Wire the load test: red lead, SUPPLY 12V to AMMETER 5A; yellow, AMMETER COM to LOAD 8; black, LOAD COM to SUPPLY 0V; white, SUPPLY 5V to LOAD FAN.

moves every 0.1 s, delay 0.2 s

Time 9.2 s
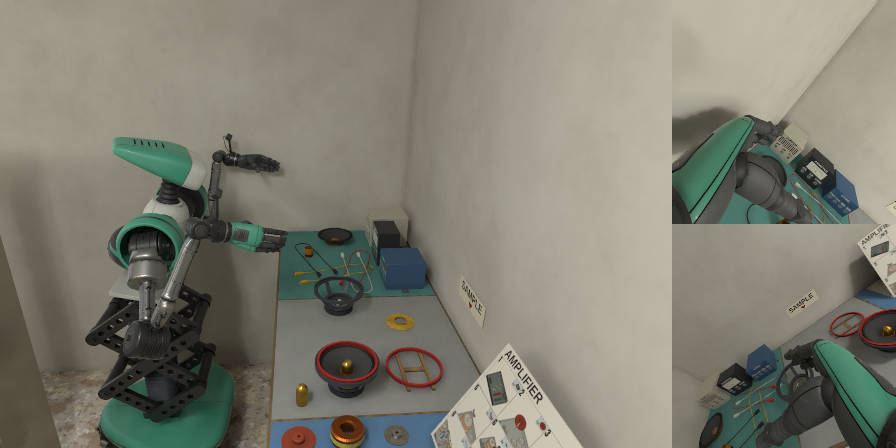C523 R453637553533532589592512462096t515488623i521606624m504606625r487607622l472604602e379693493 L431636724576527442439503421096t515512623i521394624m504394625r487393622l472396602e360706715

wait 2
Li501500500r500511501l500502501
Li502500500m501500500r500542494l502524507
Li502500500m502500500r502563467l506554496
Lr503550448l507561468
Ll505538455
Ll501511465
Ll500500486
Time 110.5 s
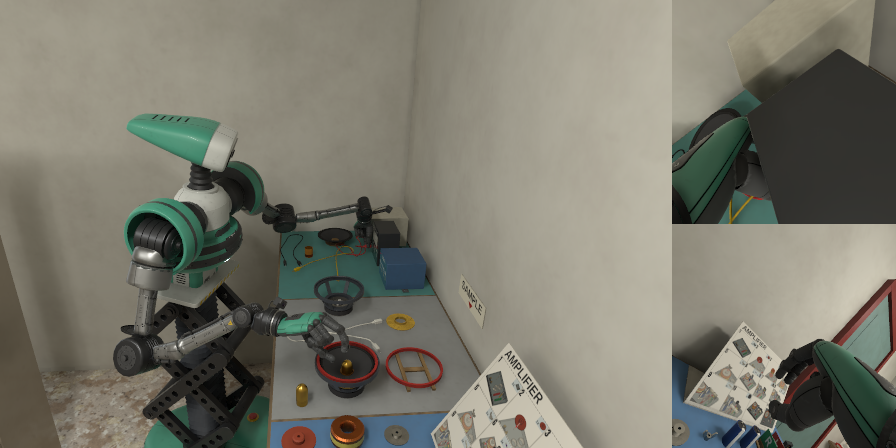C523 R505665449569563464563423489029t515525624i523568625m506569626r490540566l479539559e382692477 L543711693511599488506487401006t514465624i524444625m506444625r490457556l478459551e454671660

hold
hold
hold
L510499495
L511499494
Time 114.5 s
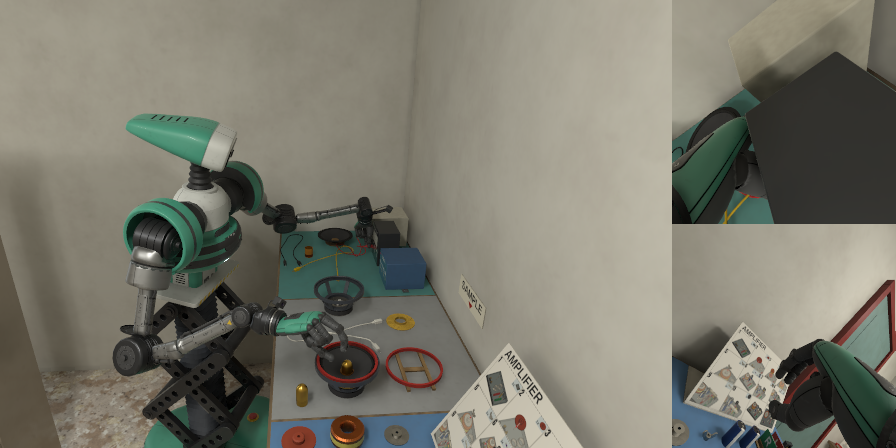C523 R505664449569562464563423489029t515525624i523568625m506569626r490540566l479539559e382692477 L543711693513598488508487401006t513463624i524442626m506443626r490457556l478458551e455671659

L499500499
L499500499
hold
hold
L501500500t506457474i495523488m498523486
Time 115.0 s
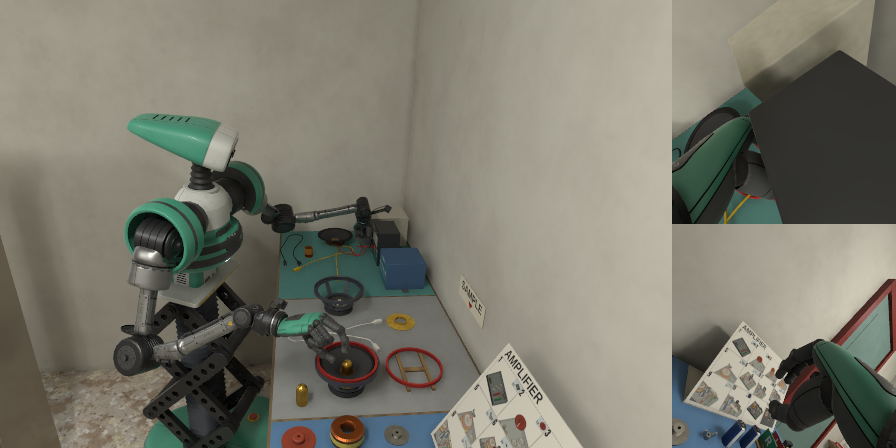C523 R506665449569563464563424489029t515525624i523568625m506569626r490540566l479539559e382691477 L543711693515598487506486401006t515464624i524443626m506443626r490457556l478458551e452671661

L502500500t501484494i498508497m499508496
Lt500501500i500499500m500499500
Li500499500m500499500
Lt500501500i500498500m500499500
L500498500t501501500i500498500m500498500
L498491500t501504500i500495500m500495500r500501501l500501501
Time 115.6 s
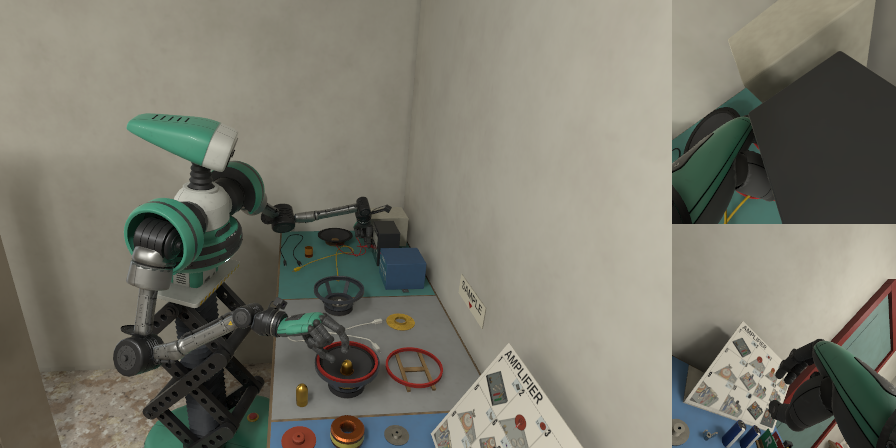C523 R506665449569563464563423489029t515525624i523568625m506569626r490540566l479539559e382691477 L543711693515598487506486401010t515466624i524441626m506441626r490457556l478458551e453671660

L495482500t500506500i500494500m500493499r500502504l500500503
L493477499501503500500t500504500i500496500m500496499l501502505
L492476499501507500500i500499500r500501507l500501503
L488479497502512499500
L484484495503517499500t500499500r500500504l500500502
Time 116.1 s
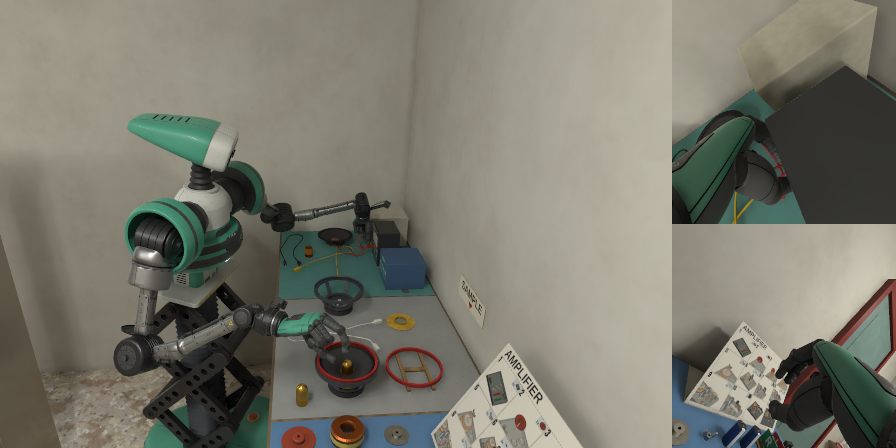C523 R506665449569563464563424489029t515525624i523568625m506569626r490540566l479539559e382691477 L541705693515598488505487401022t515472624i524434626m506435625r490459559l478459554e451670662

L478490491503522499500r500500502
L474493489503525498500
L471497487503527498500l500500502
L470500486504528498500
L470502486504529499500
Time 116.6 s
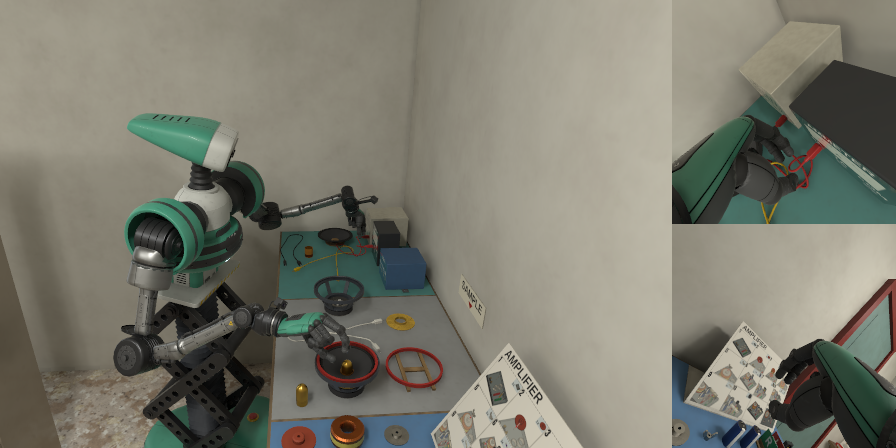C523 R506665449569563464563424489029t515525624i523568625m506569626r490540566l479539559e382691477 L532698689513598488472492404021t515471624i524435626m506435625r490460565l478460557e436672667

L470503485504529499500l501501501
L470504485503529498500e454500495
L470506485503529498500e455497494
L470506485503529499500e458495492
L471506485503529499500e461492491
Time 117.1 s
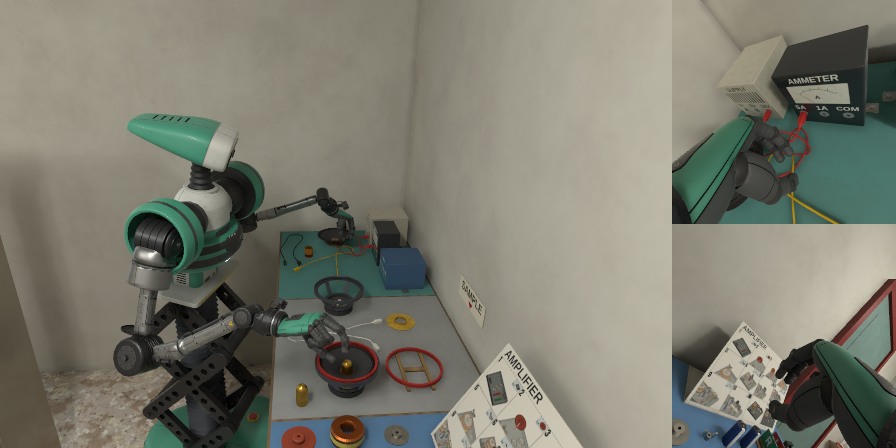C523 R506665449569563464563424489029t515525624i523568625m506569626r490540566l479539559e382692477 L517699681510599489428500431021t515471624i524435626m506435625r490460566l479461559e411675666

L471507485502529499500e464489492
L471507485502529499500e467487494
L471507484502529499500
L471507484502530499500
L471507485502530499500
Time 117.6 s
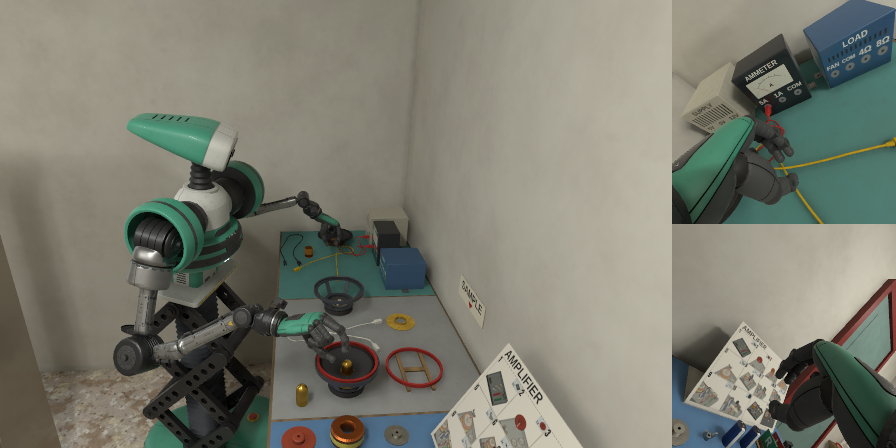C523 R506665449569563464563423489029t515525624i523568625m506569626r490540566l479539559e382691477 L501703673507599491403504476021t515471624i524435626m506435625r490460566l479461560e391670662

L471507485501530499500e485501487
L471507485501529499500e489505486
L472507484501529499500e490500491
L473506485501527500500e493498495
L476504487501525500500e498506492
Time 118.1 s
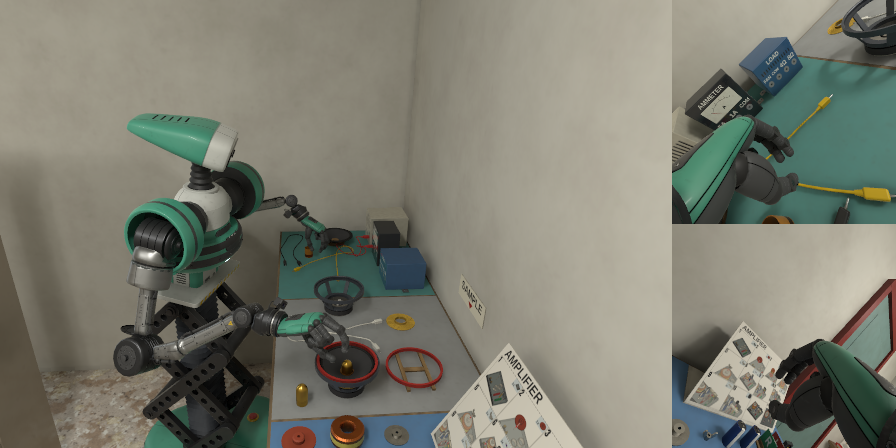C523 R506665449569563464563424489029t515525624i523568625m506569626r490540566l479539559e382692477 L486706665505600492404507529021t515471624i524435626m506435625r490460566l479461560e380667657

L478504489500522501500e499506493
L482503490500518501500
L489502494500511501500
hold
hold
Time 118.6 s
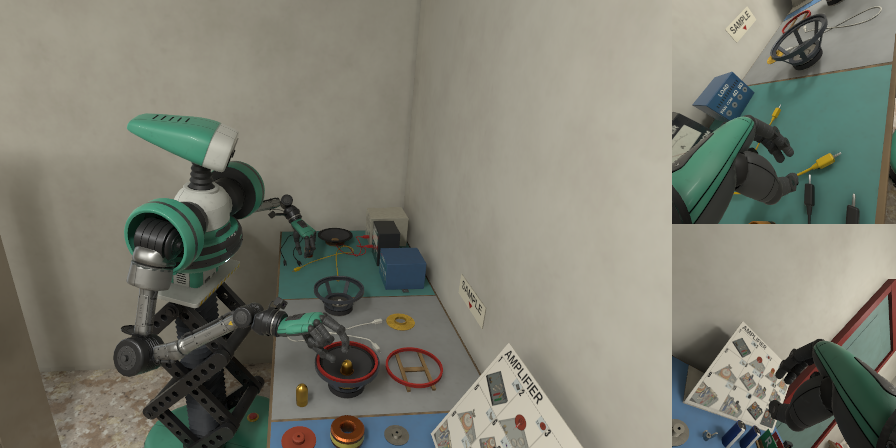C523 R506664449569563464563423489029t515525624i523568625m506569626r490540566l479539559e382691477 L474708660502600493422506563021t515471624i524435626m506435625r490460566l479461560e377667654

hold
L500500500500500500500
L499501498
L496506492
L493511485500499501500
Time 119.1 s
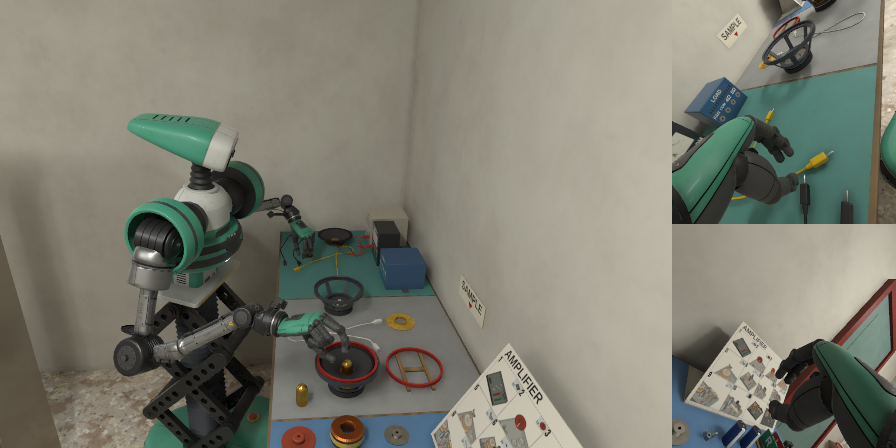C523 R506665449569563464563424489029t515525624i523568625m506569626r490540566l479539559e382691477 L473709659501600493427506568021t515471624i524435626m506435625r490460566l479461560e377667654

L491515483
L492516485500499501500
L495516491500499500500
L498516497
L499514499
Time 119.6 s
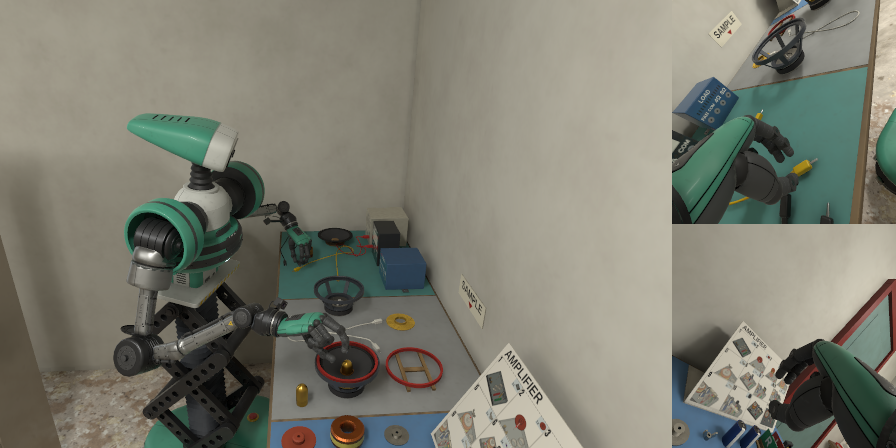C523 R506665449569563464563424489029t515525624i523568625m506569626r490540566l479539559e382691477 L470714653500600493426505567021t515471624i524435626m506435625r490460566l479461560e374668649

L500510500
L500505500
L500502500
hold
hold
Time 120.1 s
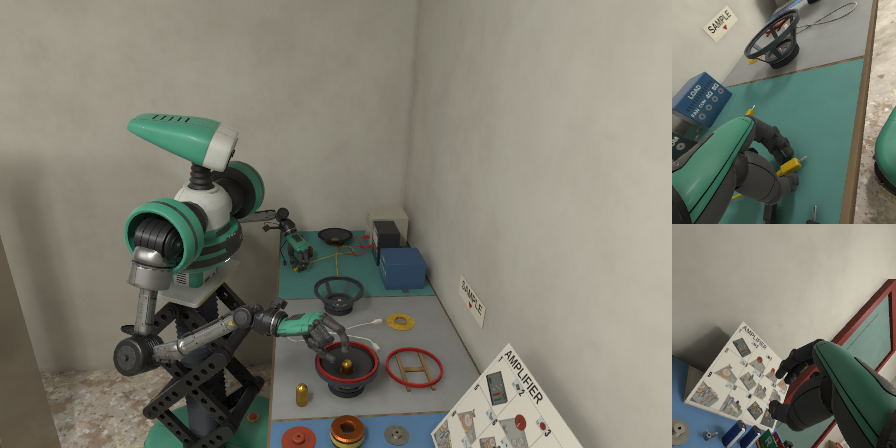C523 R506665449569563464563423489029t515525624i523568625m506569626r490540566l479539559e382691477 L469721651500600493426505567021t516471624i524435626m506435625r490460566l479461560e373669647

Lt500496500i500506499m500505500
L501502501
Li500506500m500505500
Lt499495500i500504500m500505500
Lt499495500i500504500m500505500
Lt499494500i500505500m500505500
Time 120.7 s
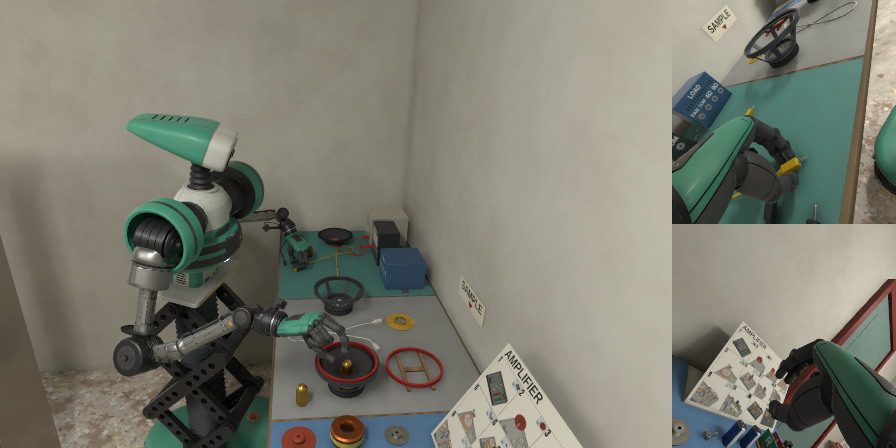C523 R505665449569563464563423489029t515525624i523568625m506569626r490540566l479539559e382691477 L469721652500600493426505567015t516470625i524441625m506440625r490460566l479461560e373669648

Lt499497499i500505500m500501500
Lt500492498i499502499m500502499
Lt501482494i498505497m499507496r500500498l500500498
Lt502472490i497509496m499511495r500500497
Lt502471488i498511495m499511494l501500497
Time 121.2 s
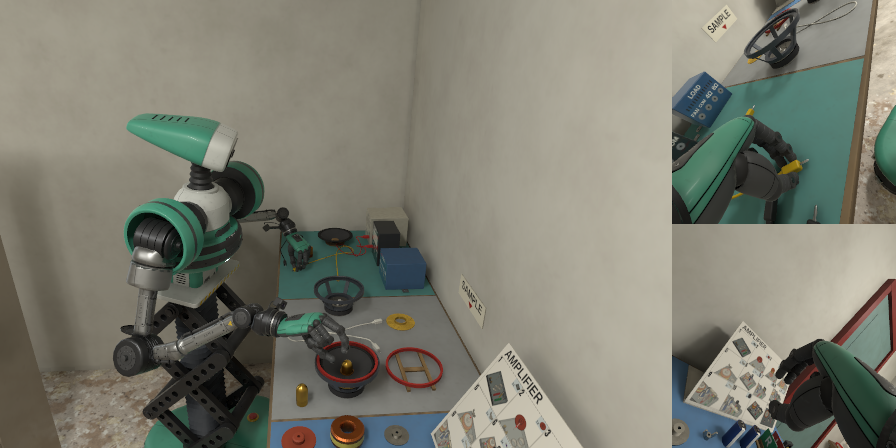C523 R505665449569563464563423489029t515525624i523568625m506569626r490540566l479539559e382691477 L469720651500600493426505567011t516470625i525445626m506444626r490460566l479461560e374669648

Lt502472489i498511495r500500497
Li498512495r500500497l501499497
hold
Lt501473489r499500497l500500498
Ll500500498
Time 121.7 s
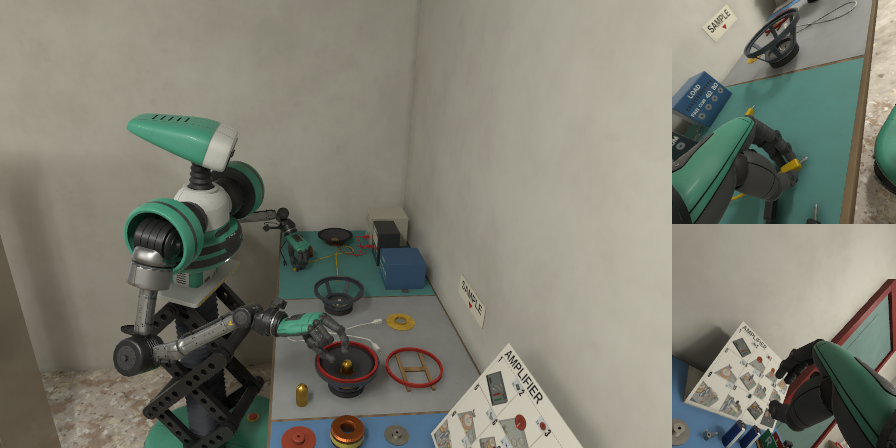C523 R506665449569563464563423489029t515525624i523568625m506569626r490540566l479539559e382691477 L469721652500600493426505567007t516467625i524445625m506445625r491460561l479461556e374669648

Lr500499497l500500498
hold
Ll500499499
hold
Lr499499499l500499499
hold
L500497500
L500488500r500498499l500499499
L502479500499499501500
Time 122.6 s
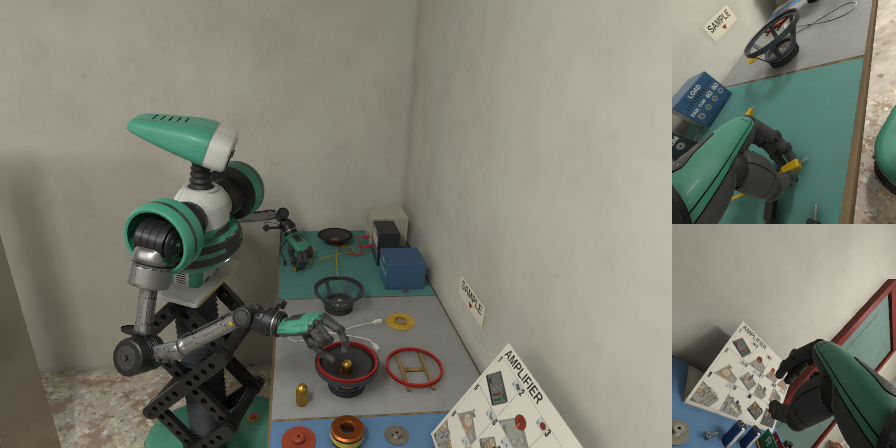C523 R505665449569563464563423489029t515525624i523568625m506569626r490540566l479539559e382691477 L469721652500600493426505567007t516467624i525445625m506445625r490458557l478459552e374669648

L505474500499497502500
L511477500498493505500
L517484500495489509500
L524491501494485513500
L528495502494482515500
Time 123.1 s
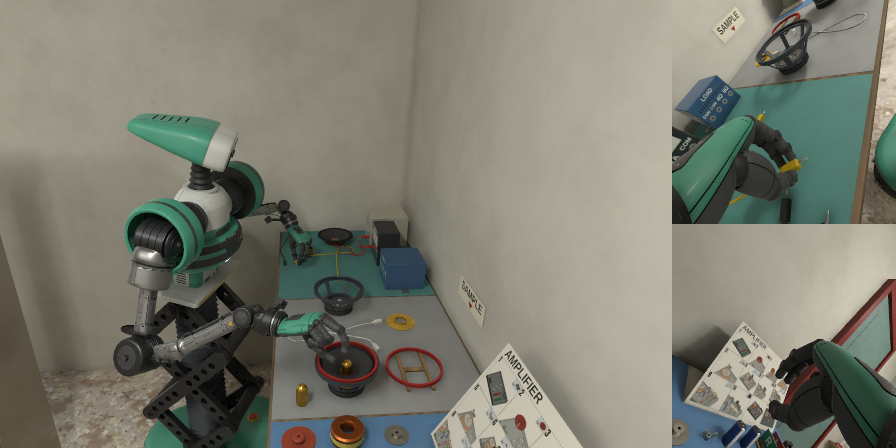C523 R506665449569563464563423489029t515525624i523568625m506569626r490540566l479539559e382691477 L471711651497600491422503563007t516467624i525445625m506444625r490457556l478458551e375667651

L530496501496480516500
L531496501497479517500
L530496501498478518500
L530497501499477517500
L527497501502476515500
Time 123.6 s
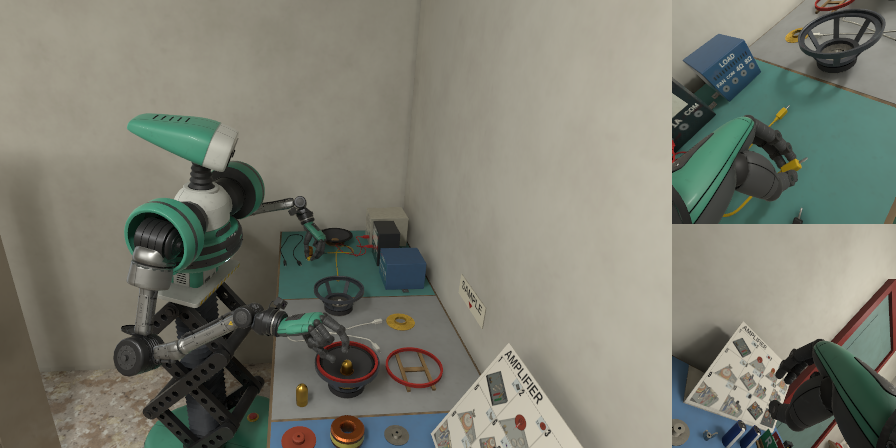C523 R506665449569563464563423489029t515525624i523568625m506569626r490540566l479539559e382691477 L484708651476595478408484536007t516467624i525445625m506444625r490457556l478458551e391668664

L524497502505475513500
L520496502507475511500
L518496503508474509500
L517496503509474508500t502474490i496513495e521490511
L516497504509474508500e522488511
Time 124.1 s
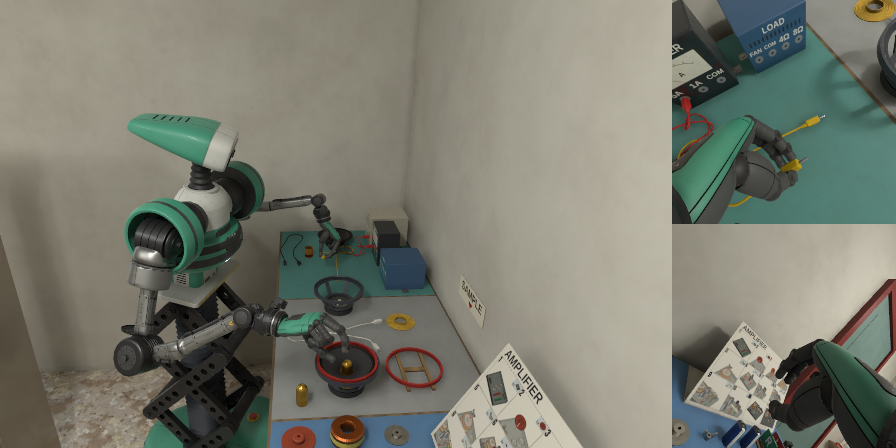C523 R506665449569563464563424489029t515525624i523568625m506569626r490540566l479539559e382691477 L497706652463588469409460494007t516467624i525445625m506444625r490457556l478458551e408665673

L515497505509473507500
L514497505509473506500
L513497506508473505500
L511497507508473504500
L510497507508473503500
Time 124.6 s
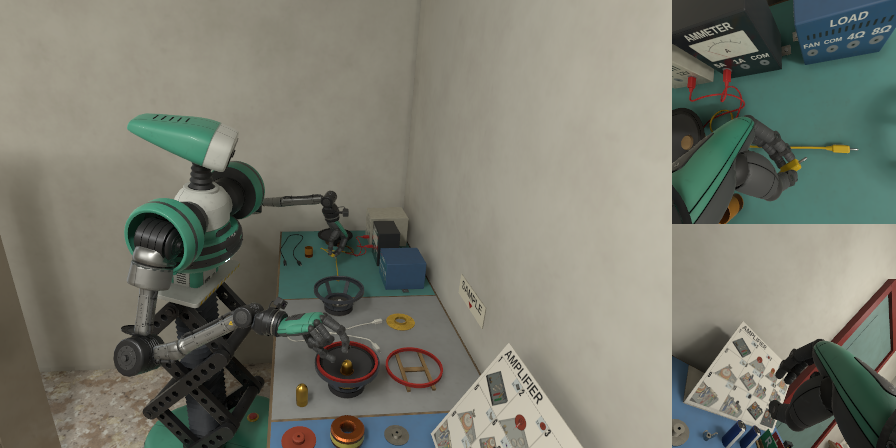C523 R506665449569563464563423489029t515525624i523568625m506569626r490540566l479539559e382692477 L505704654468588466429454447007t516467624i523444625m506445625r490457556l478458551e420660677

L508498508508473501500
L506498508506472500500e511496501
L504498508505472498500e508498500
L503499508504473497500e504502499
L501499508503475496500e501506497
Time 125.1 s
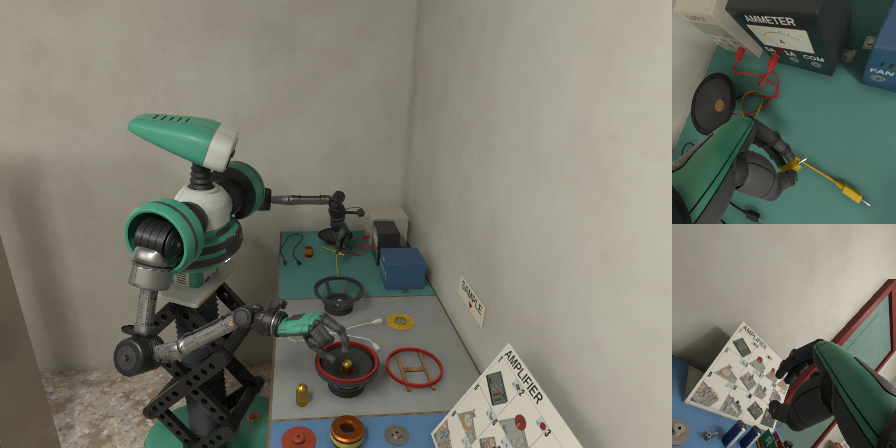C523 R506665449569563464563424489029t515525624i523568625m506569626r490540566l479539559e382691477 L511703658482592465466461415007t516467624i523444625m506445625r490457556l478458551e428658678

L500499508502478495500t501474490i498514494m500511495e498504498
L499500507501480495500e495499501
L498500505501486496500e496496502
L499499502500493498500e498497502
hold
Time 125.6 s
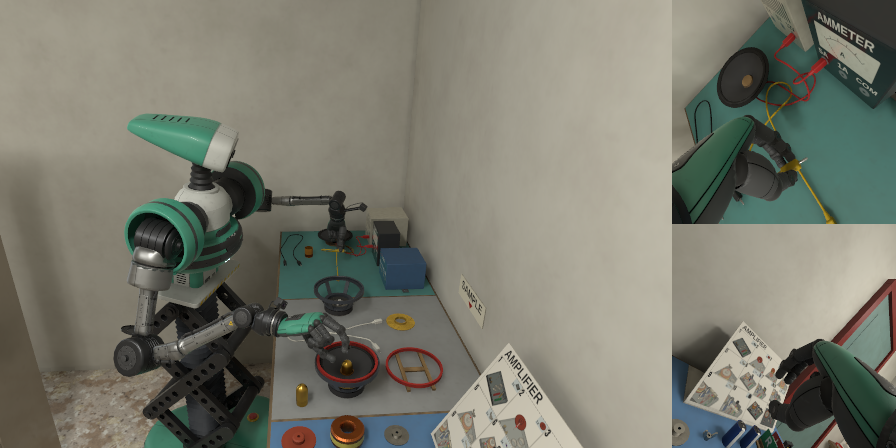C523 R506665449569563464563424489029t515525624i523568625m506569626r490540566l479539559e382692477 L512702662502594466500466406007t516467624i523444625m506444625r490457556l478458551e428659678

hold
hold
L509504504
L519508508500499500500
L525509511
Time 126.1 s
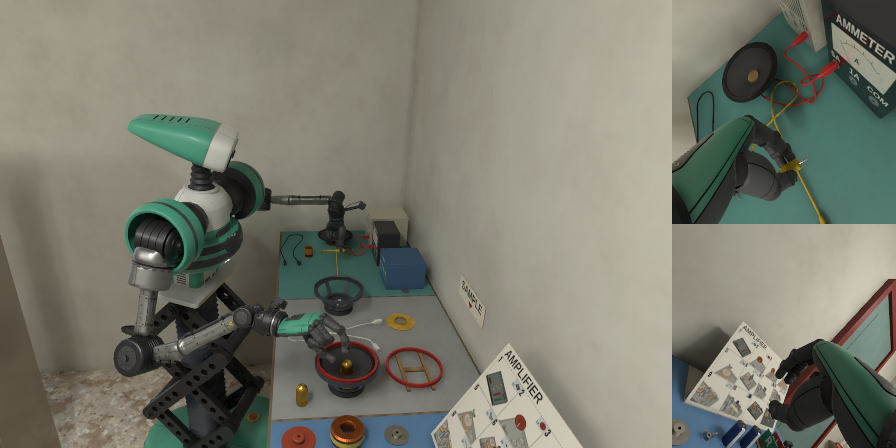C523 R506665449569563464563424489029t515525624i523568625m506569626r490540566l479539559e382692477 L512703663508594466508466406007t515467624i523445625m507444625r490457556l478458551e428658678

L525509511500499500500
L525509511500499500500
L524509509
L523507508500499499500
L522506505
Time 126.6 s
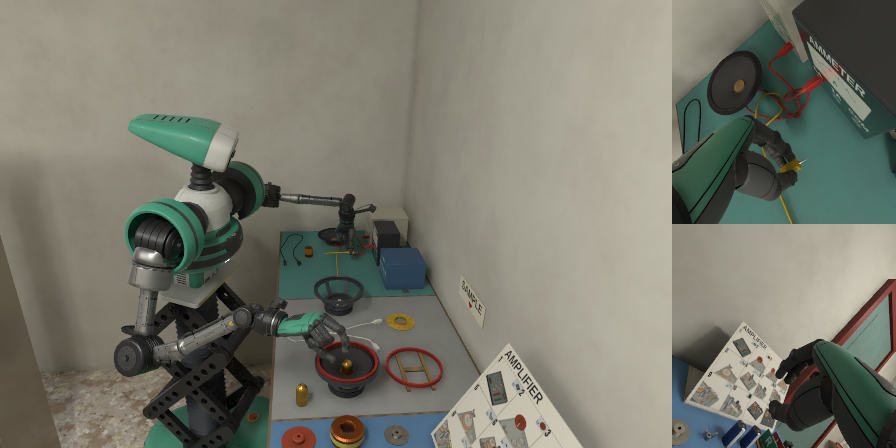C523 R506665449569563464563424489029t515525624i523568625m506569626r490540566l479539559e382692477 L524707668508594466510466407007t515467624i523445625m507444625r490457556l478458551e438654678

L520505503500499500500
L517504501
L510503500
L503501500
L499500500501500499500
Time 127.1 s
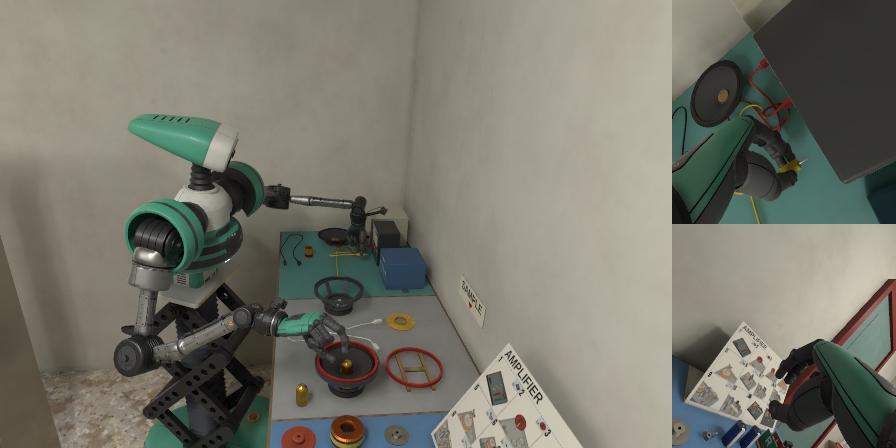C523 R506665449569563464563424489029t515525624i523568625m506569626r490540566l479539559e382692477 L534710671508594466511466407007t515467624i523445625m507444625r490457556l478458551e448655675

hold
hold
hold
L506500502
L511501503499500500500
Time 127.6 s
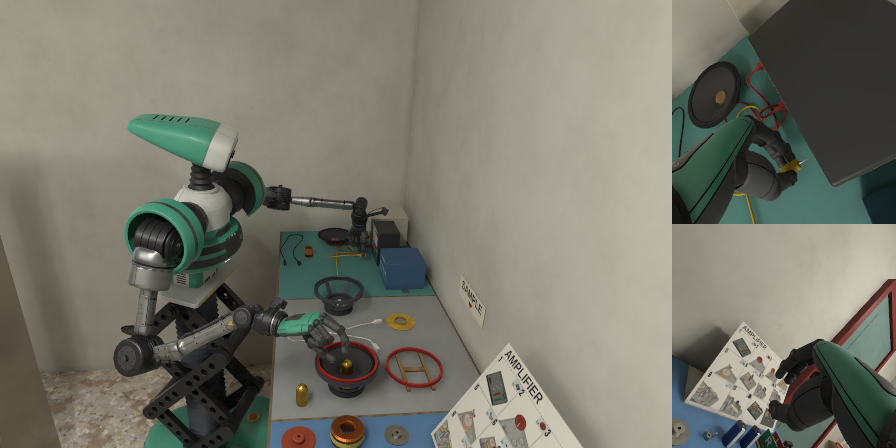C523 R506665449569563464563423489029t515525624i523568625m506569626r490540566l479539559e382692477 L535711671509594467511466407007t515467624i523445625m507444625r490457556l478458551e448655674

L512501502
L510501501
L508500500
L506501500
L505500501
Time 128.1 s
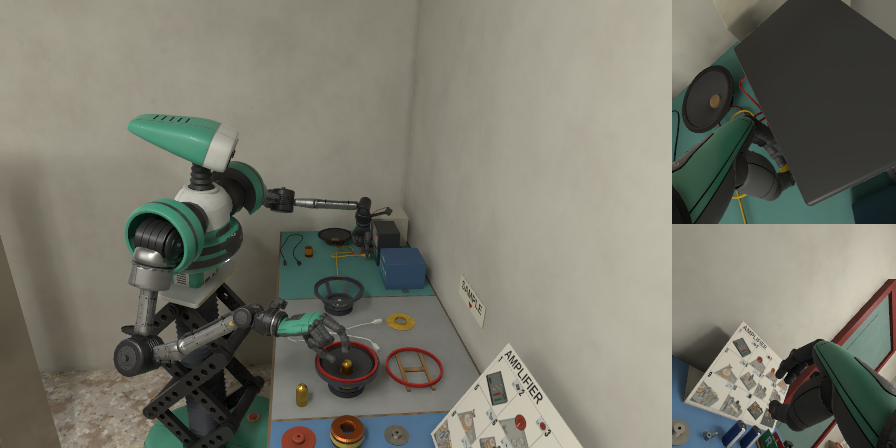C523 R506665449569563464563424489029t515525624i523568625m506569626r490540566l479539559e382692477 L540711672509594466511465407007t515467624i523445625m507444625r490457556l478458551e452657671

L505500501
L505500500
L506500500
Lt502475490i498513494m498512493
hold
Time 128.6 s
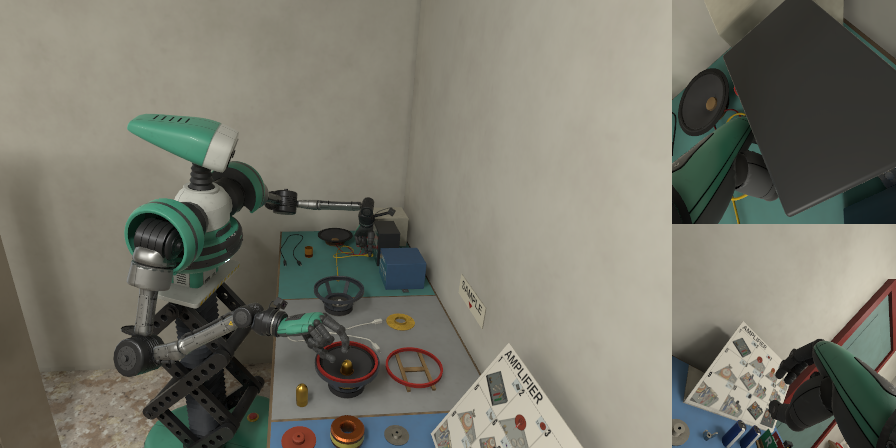C523 R506665449569563464563424489029t515525624i523568625m506569626r490540566l479539559e382692477 L542711672509594466511465407007t515467624i523445625m507444625r490457556l478458551e455658669

hold
hold
L502499500501499498500t506460480i495519491m500518490r500501501l500500501
L503499500501498496500t509447464i493527485m500525484
L505499500t509446463i493528484m499526483
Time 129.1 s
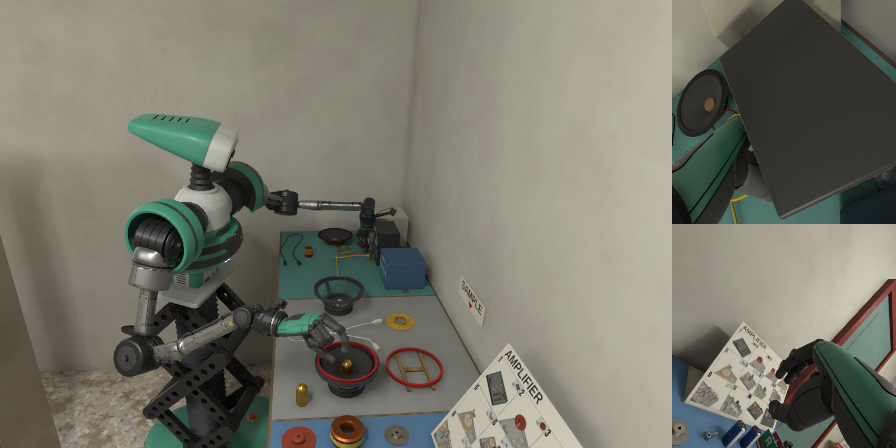C523 R506665449569563464563423489029t515525624i523568625m506569626r490540566l479539559e382692477 L543711672509594466511465407007t515467624i524445625m504445625r490457556l478458551e456658669

L506499499t509446462i494529483m497527482r500500499
L507498499
L507498498l501500499
L508498498
L509498497
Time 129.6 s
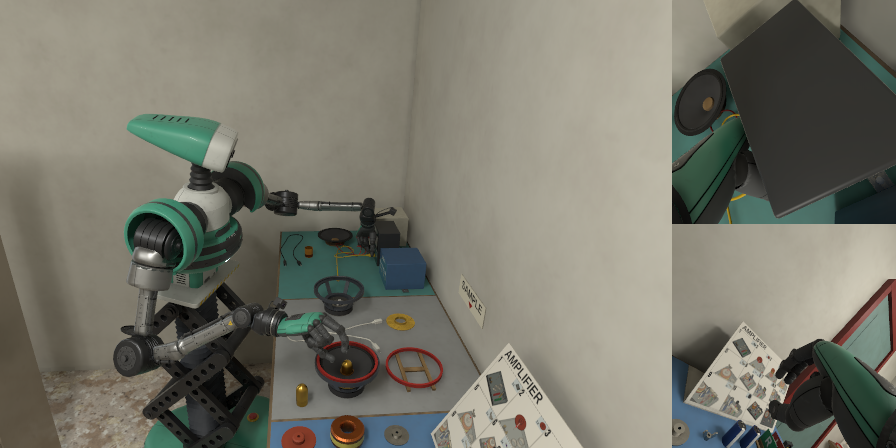C523 R505665449569563464563423489029t515525624i523568625m506569626r490540566l479539559e382692477 L545711672512594467512466407006t514466624i523445625m506445624r490457556l478458551e456659668

hold
hold
Lt511447463i494530482
hold
L506498498t510449466i494528484m498526484r499499500
L503499499t508454473i495525487m498523487r499499499
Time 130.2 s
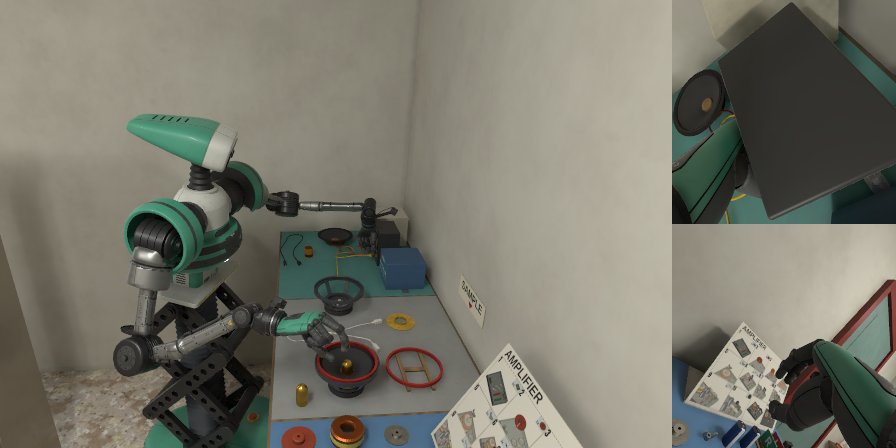C523 R505664449569562464563423489029t515525624i523568625m506569626r490540566l479539559e382692477 L546711672513594468512466407006t514466624i523445625m506445625r490457556l478458551e457659667

L500499500t507460479i496521489m499519489l499499499
L499500501t505467485i496518491m499516491r500499498l500499498
L499500501t504474490i497514493m500512494r500499498l500499498
L497500500500500499500t503482495i499510496m501508497r500499498
L495500500500499498500t502490498i499506498m500504499r500499499
Lt501491498i500505499r500500501l500501501
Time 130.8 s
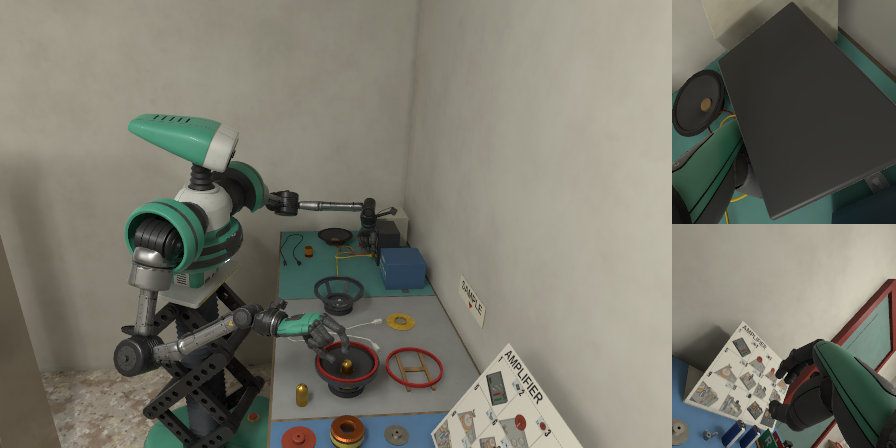C523 R506665449569563464563424489029t515525624i523568625m506569626r490540566l479539559e382692477 L546711672513594467512466407007t515467624i523445625m505445625r490456554l478457549e456659668

Lt499492498i499504499m499503499r500500502l501501502
Lt498492498i499503499r500501504l501502503
Lt498493498r500502504l501502504
Li500502499m500502499r500502504
Lt498494498r500501503l501501503
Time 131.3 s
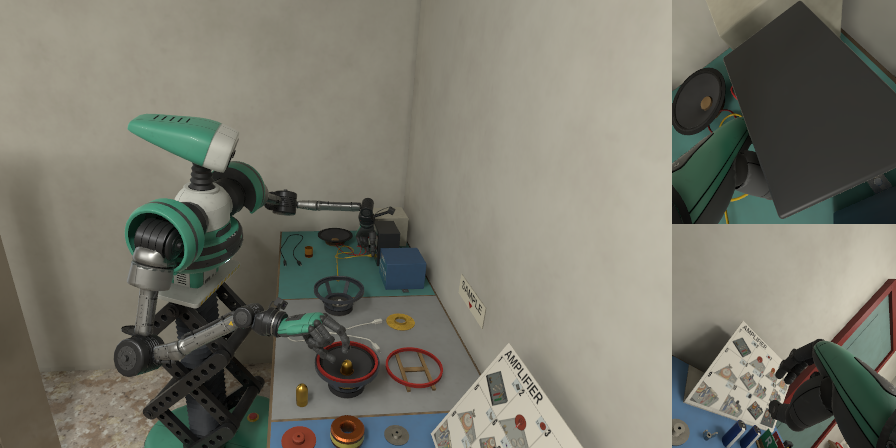C523 R506665449569563464563424489029t515525624i523568625m506569626r490540566l479539559e382692477 L545711672516593468512466407009t517468625i524444626m506444626r490457555l478458550e454658670

Lt498489497i499504499m500505498r500501503l501500503
L499500500t500471489i497513495m499513493r500500502l501500502
L501499500t504453474i495523489m499522486r500499500l501500500
L503499500t508445460i494529483m498528480r500499498l500500498
L504498499r500500497
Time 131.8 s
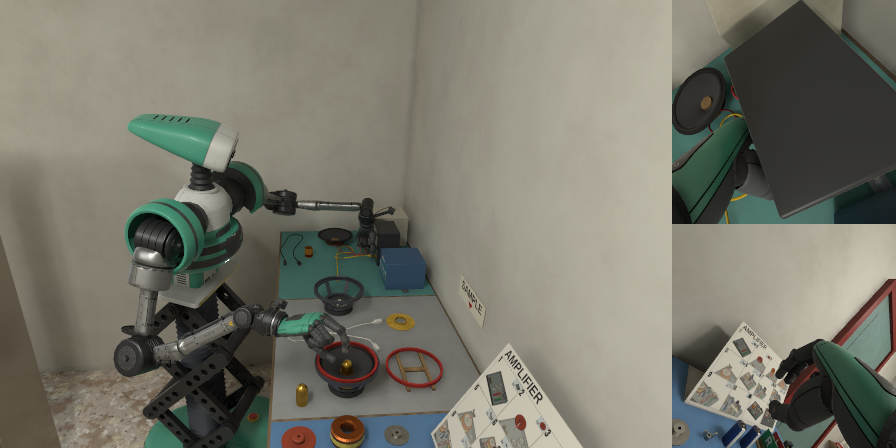C523 R506665449569563464563424489029t515525624i523568625m506569626r490540566l479539559e382692477 L545711672516593467512466407009t517468625i524444626m506444626r490459561l479460555e454658669

L505498499t509446461i494529483m498528481r500499497l500500498
L507498499i494530482m498529480l500499498
L509498498r500499498
L510498498
Lt510446460i494529483m498528481l500499499
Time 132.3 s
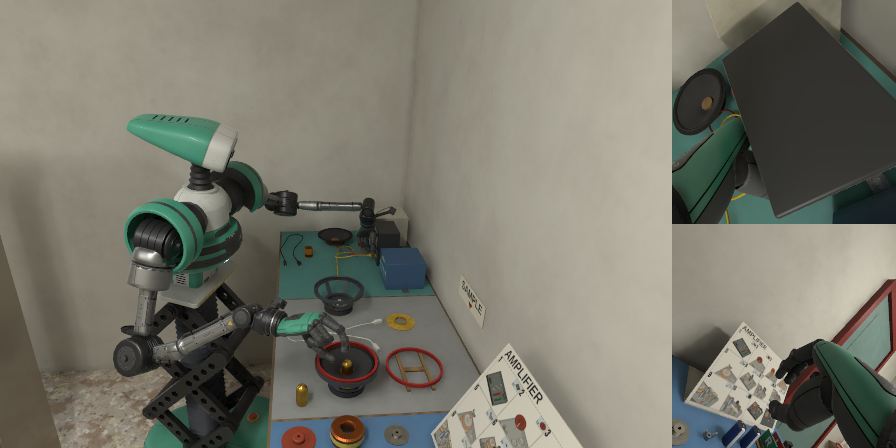C523 R505664449569563464563423489029t515525624i523568625m506569626r490540566l479539559e382692477 L545711672514594468512466407006t515465624i523445625m506444625r490458558l478460553e456659668

L509498498
hold
hold
L510498498
L511498497
hold
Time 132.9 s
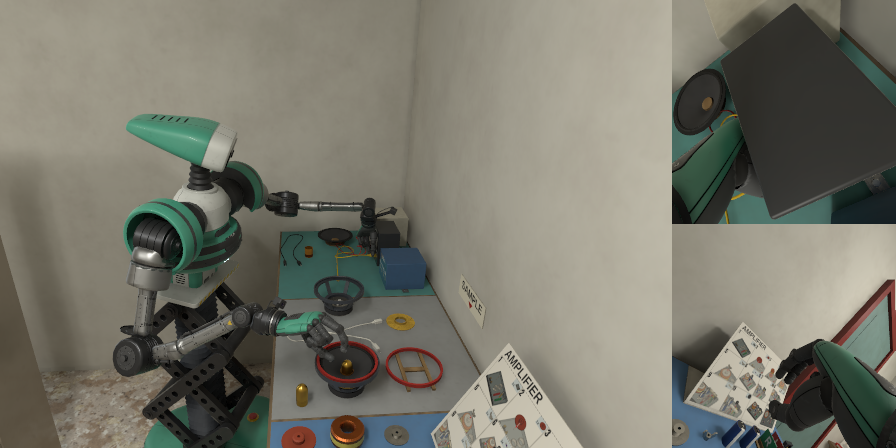C523 R505664449569562464563423489029t515525624i523568625m506569626r490540566l479539559e382692477 L546711672514594468513466407006t513465624i523445625m506444625r490457556l478458551e457659667

L510498497499501498500
hold
hold
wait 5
L507499499
L504499500
